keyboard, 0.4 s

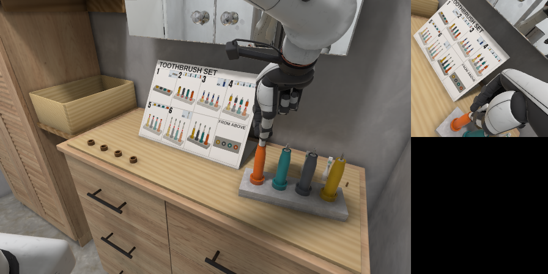R 147 262 497, 1 100 -1, 9 1 100, 0, tips 23 59 176, 34 77 179, 9 74 176, -14 61 80, -32 60 72. Camera 455, 1 49 87, 100 -2 0

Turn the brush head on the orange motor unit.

> d1 s1 q18
